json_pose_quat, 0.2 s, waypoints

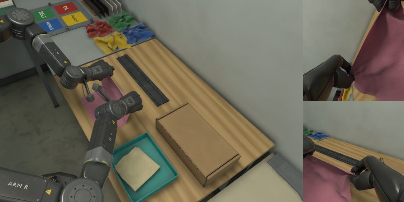R 561 -67 97, 12 48 -87, 98 6 18, 0, tips 16 47 121, 21 57 125, 4 55 124, -13 52 122, -28 54 110. L 560 129 97, 35 49 -80, -94 14 -32, 0, tips 9 -49 120, 18 -53 125, 4 -57 126, -13 -48 122, -27 -51 109. Base. Camera 298 -649 841, 36 55 -76, 84 -54 0
{"right": {"position": [0.561, -0.067, 0.097], "rotation": [0.119, -0.644, -0.720, -0.229], "gripper": 0.000, "thumb": [0.016, 0.047, 0.121], "index": [0.021, 0.057, 0.125], "middle": [0.004, 0.055, 0.124], "ring": [-0.013, 0.052, 0.122], "little": [-0.028, 0.054, 0.110]}, "left": {"position": [0.560, 0.129, 0.097], "rotation": [0.309, -0.654, 0.688, 0.059], "gripper": 0.000, "thumb": [0.009, -0.049, 0.120], "index": [0.018, -0.053, 0.125], "middle": [0.004, -0.057, 0.126], "ring": [-0.013, -0.048, 0.122], "little": [-0.027, -0.051, 0.109]}, "base": [0.000, 0.000, 0.000]}

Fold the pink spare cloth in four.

{"right": {"position": [0.548, -0.066, 0.099], "rotation": [0.116, -0.643, -0.720, -0.234], "thumb": [0.017, 0.058, 0.116], "index": [0.020, 0.045, 0.120], "middle": [0.004, 0.052, 0.123]}, "left": {"position": [0.549, 0.129, 0.099], "rotation": [0.326, -0.655, 0.680, 0.042], "thumb": [0.019, -0.070, 0.110], "index": [0.020, -0.036, 0.117], "middle": [0.005, -0.046, 0.121]}}
